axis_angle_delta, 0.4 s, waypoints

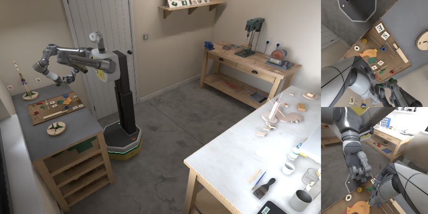R 495 -148 1147, -25 -36 -90, -53 83 -19, 0, tips 18 40 122, 19 62 124, 7 49 68, -11 47 60. L 455 -147 1152, 98 -16 -13, 16 18 97, 10, tips 17 -32 123, 18 -69 124, 7 -47 80, -11 -43 71. Base. Camera 750 1804 2081, -50 -63 -59, -78 62 0

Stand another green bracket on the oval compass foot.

right position: 0.0 0.0 0.0; thumb: 0.0 0.6 -0.2; index: 0.1 -0.6 -0.3; middle: 0.0 0.0 0.0; ring: 0.0 -0.1 0.0
left position: 2.2 -0.3 -0.9; rotation: -0.23 -0.70 0.67 10.5; gripper: 1.0; thumb: 0.0 0.0 0.0; index: 0.0 0.0 0.0; middle: -0.1 0.0 0.0; ring: 0.0 0.0 0.0
base: 0.0 0.0 0.0
